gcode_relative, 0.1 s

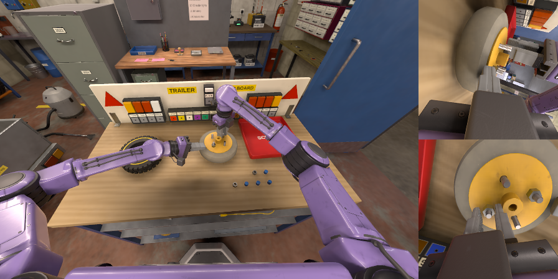R 607 -72 76, 0 0 -100, -65 76 0, 25. L 538 27 67, 37 -85 -36, 14 -34 93, 0. Base. Head -1 48. Camera 127 -1 568, 67 -1 -74, -1 -100 0

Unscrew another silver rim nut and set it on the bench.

T1 G91 G1 X0.3 Y-1.5 Z0.2 A0.0 B0.0 C-12.6 S31.1
